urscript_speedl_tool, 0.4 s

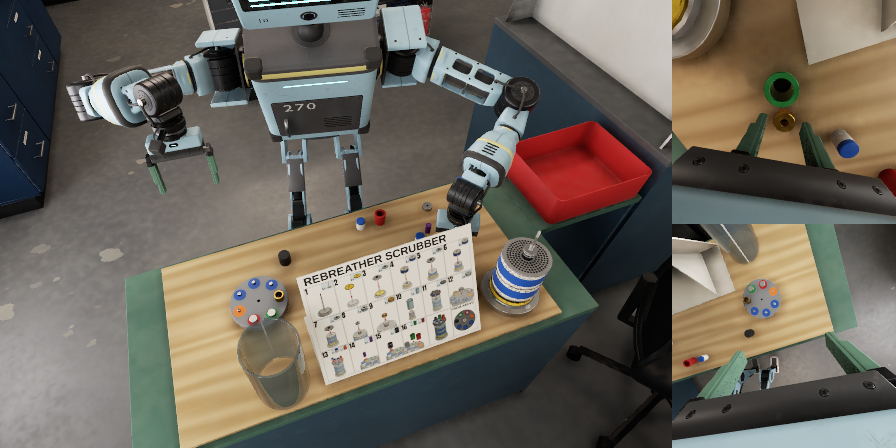R -370 709 701, 5 97 -25, -97 0 -23, 110. L 287 1043 751, 0 100 0, -98 0 19, 46. Base. Camera 1084, -4 78 62, 100 5 0

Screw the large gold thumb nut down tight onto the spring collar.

speedl(in_tool([0.000, 0.000, 0.000, 0.00, 0.00, 0.00]), a=5) # right
rq_move(0) # right
speedl(in_tool([-0.001, 0.001, 0.029, 0.00, 0.00, 0.00]), a=5) # left
rq_move(148) # left
set_base([0.000, 0.000, 0.000])
